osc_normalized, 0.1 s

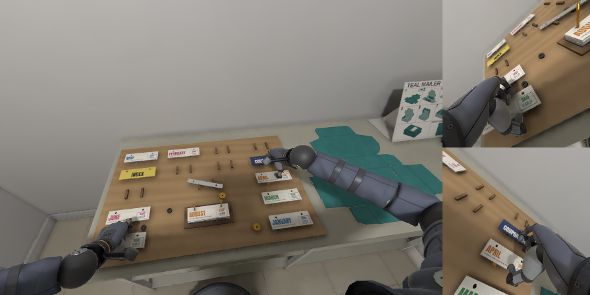R 540 -283 943, 0 0 -100, 100 -1 0, 37, tips 15 11 113, 15 82 114, 6 43 74, -10 41 65, -22 39 59. L 348 275 886, 0 -1 -100, -100 0 0, 28, tips 16 -17 107, 16 -76 108, 6 -43 70, -10 -41 62, -21 -40 56. Base. Camera 130 -10 1549, 67 -9 -73, -13 -99 0

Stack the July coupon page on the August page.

[0.000, 0.000, 0.000, 0.000, 0.000, 0.000, 0.24, 0.000, 0.000, 0.000, 0.000, 0.000, 0.000, 0.000, 0.000, 0.000, 0.000, 0.000, 0.000, 0.000, 0.000, 0.000, 0.000, -0.009, 0.109, 0.000, 0.000, 0.000, 0.50, 0.000, 0.000, 0.000, 0.000, 0.000, 0.000, 0.000, 0.000, 0.000, 0.000, 0.000, 0.000, 0.000, 0.000, 0.000, 0.000, 0.000, 0.000]
